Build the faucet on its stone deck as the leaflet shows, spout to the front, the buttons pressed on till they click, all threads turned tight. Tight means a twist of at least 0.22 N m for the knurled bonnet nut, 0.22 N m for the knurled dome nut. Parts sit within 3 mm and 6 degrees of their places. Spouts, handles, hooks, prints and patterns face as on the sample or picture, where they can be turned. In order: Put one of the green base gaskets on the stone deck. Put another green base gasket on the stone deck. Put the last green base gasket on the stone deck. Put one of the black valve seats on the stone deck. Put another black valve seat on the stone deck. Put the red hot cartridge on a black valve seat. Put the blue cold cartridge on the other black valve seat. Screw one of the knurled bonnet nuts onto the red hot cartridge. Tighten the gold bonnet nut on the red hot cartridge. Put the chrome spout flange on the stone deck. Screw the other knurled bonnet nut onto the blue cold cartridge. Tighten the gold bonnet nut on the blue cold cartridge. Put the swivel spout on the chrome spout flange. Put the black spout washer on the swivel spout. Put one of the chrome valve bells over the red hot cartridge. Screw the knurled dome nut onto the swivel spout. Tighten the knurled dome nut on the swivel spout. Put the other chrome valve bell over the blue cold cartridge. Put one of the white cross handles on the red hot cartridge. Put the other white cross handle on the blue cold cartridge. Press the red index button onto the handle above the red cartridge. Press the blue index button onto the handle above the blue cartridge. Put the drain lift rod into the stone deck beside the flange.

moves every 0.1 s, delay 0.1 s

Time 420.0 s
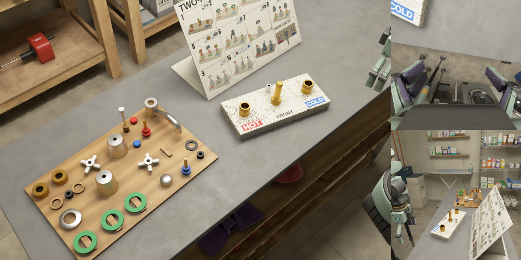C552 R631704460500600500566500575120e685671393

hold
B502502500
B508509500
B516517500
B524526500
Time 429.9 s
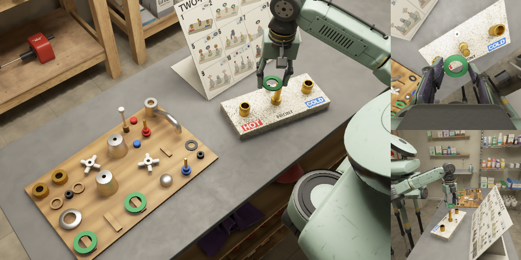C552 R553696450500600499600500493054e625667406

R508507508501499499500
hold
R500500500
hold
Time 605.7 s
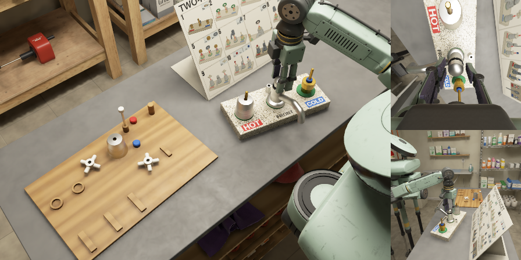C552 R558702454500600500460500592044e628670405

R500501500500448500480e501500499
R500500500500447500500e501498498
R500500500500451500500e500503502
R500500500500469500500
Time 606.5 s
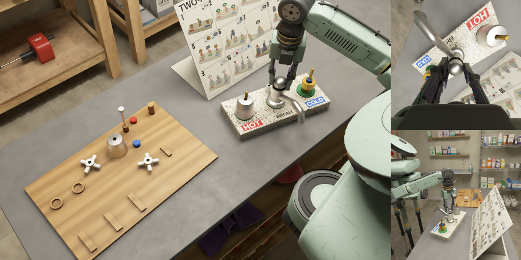C552 R558702454500600500402500520032e628671406

R499500500500524500500e501491494
R499500500500537500500e500484490
R499500500500547500500
R500500500500552500500e500494496
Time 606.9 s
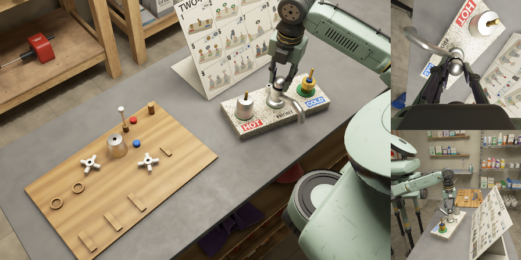C552 R558702454500600500417500556032e628668404

R500500500500553500500e501501500
R499500500500553500500e501501500
R499500500500552500500e500501501
R499500500500552500500e501502501
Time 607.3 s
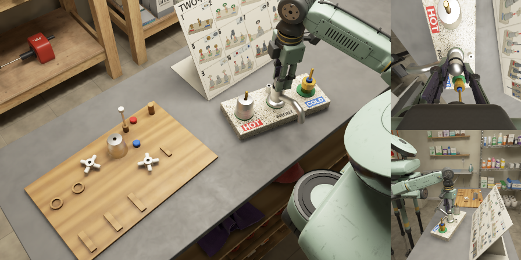C552 R558702454500600500481500598032e628666403

R499500499500551500500e501501500
R499500499500553500500e500499499
R499500499500552500500e500501500
R499500499500552500500e500501500
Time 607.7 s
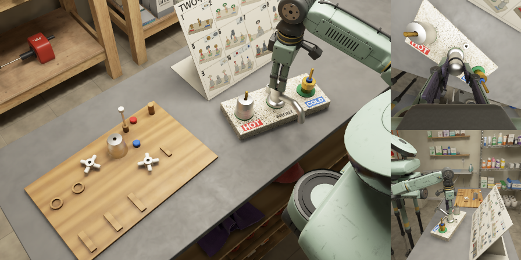C552 R558702454500600500562500578032e628666403

R499500499500551500500e500500500
R499500499500552500500e500499500
R499500499500552500500e500500500
R498500499500552500500e500500500
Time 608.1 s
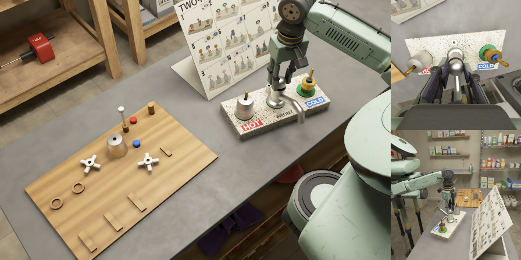C552 R558702454500600500597500523032e628666403

R498500499500552500500e500499500
R498500499500553500500e500498499
R498500499500553500500e500501501
R498500499500552500500e500502501
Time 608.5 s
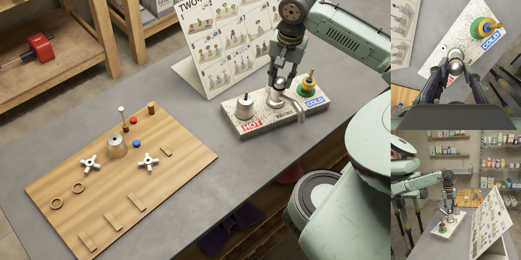C552 R558702454500600500586500449032e628666403

R498500500500552500500e500500500
R498500500500552500490e499499500
R498500500500553500500e500501501
R498500500500552500500e500501501
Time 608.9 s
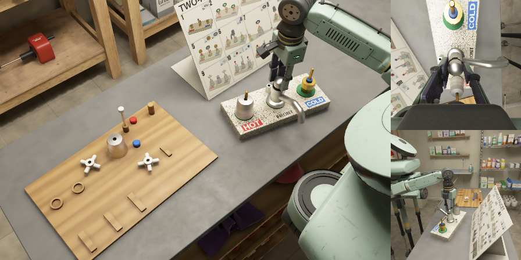C552 R558702454500600500527500404032e628666403

R498500500500549500500e500501501
R498500500500531500500
R498500500501512500500
hold
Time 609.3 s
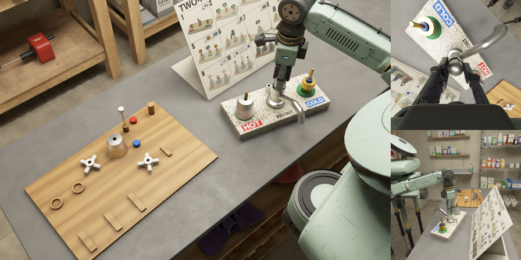C552 R558702454500600500472500404032e628666403

hold
R498500501501492500512
R498500501501482500500
R498500500500467501500e500502501
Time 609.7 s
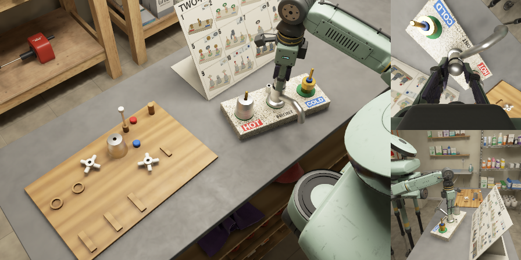C552 R558702454500600500478500402034e628666403

R500500500500454500500
R501500500500448500500e500510506
R500501500500447500500e501505502
R500500500500447500500e500502501
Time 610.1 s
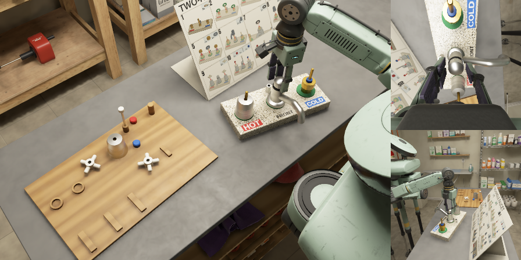C552 R558702454500600500542500409044e628670405

R500499500500447500500e500500500
R500500501500447500500e500497498
R500500500500447500500e500498499
R500500500500447500500e500500500
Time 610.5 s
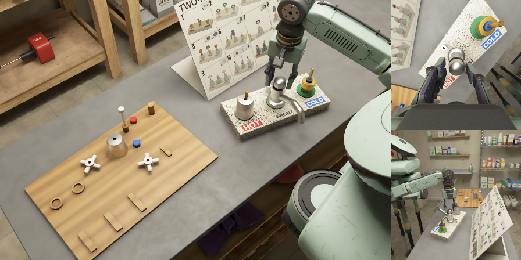C552 R558702454500600500597500475044e628670405

R500500500500448500500e500502501
R500500500500448500500e500497498
R500500500500447500500e500501501
R500500500500448500500e500499500
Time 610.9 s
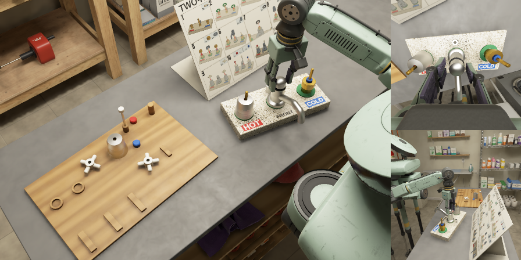C552 R558702454500600500591500541044e628669405

R500500500500447500500e500503502
R500500500500448500500e500500500
R500500500500448500500e500500500
R500500500500448500500e500497498
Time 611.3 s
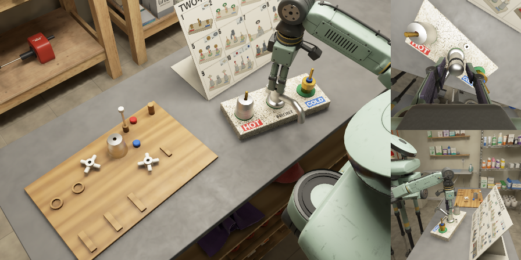C552 R558702454500600500527500596044e628670405

R500500500500447500500e500502501
R500500500500447500500e500500500
R500500500500446500500e500502501
R500500500500447500500e500500500
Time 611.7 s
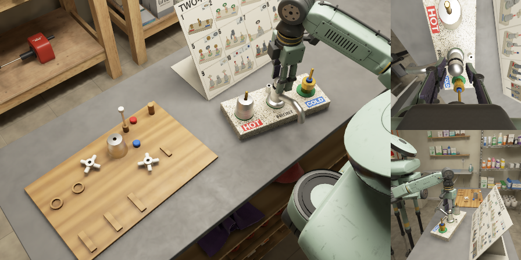C552 R558702454500600500460500592044e628670405

R500500500500448500480e500501501
R500500500500448500500e500498499
R500500500500451500500e500498499
R500500500500469500500
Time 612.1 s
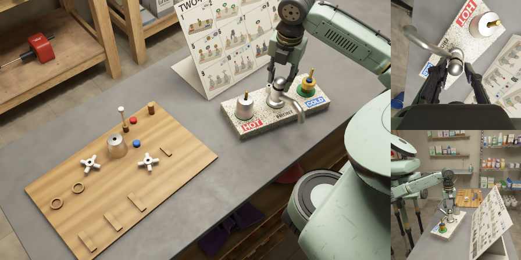C552 R558702454500600500408500539035e628670406

R499500501500488500500
hold
hold
hold
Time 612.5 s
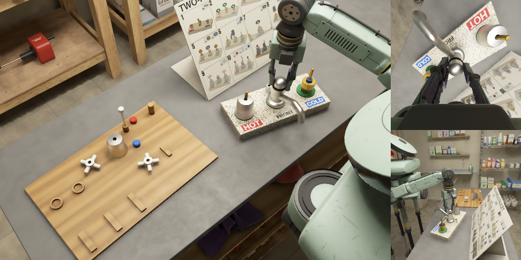C552 R558702454500600500402500521032e628670406

hold
R499500501500511500500e500494496
R499500501500523500500
R499500501501537500500
